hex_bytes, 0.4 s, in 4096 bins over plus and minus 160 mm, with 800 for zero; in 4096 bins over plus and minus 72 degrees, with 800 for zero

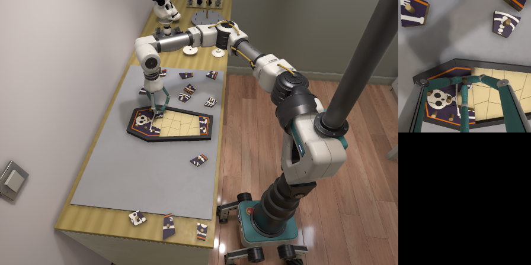R -193 869 779, 0 100 0, 78 0 -63, 12, tips 0 -13 199, 11 6 199, -10 6 199. Base. Camera 920, 0 80 60, 100 1 0

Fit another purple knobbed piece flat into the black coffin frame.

A345FF7537FD7FF95FDCC8007B280282A81E8017B7832801800800800
